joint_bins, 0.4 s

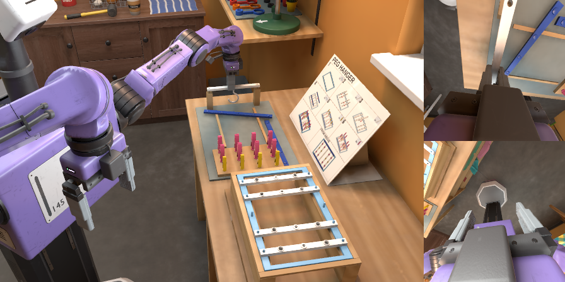R joints 150 36 74 107 100 120 -154, 345 -96 424, 0 0 -100, 0 -100 0, 94. L joints 148 71 -84 41 52 -83 -36, 77 851 110, 0 0 -100, 62 -79 0, 15. Torso joints 697. Base. Camera 752 -411 910, -42 68 -60, 86 51 -2

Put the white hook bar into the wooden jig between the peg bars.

128 128 128 128 128 128 128 255 128 62 129 207 127 144 119 24 128 128 128 128
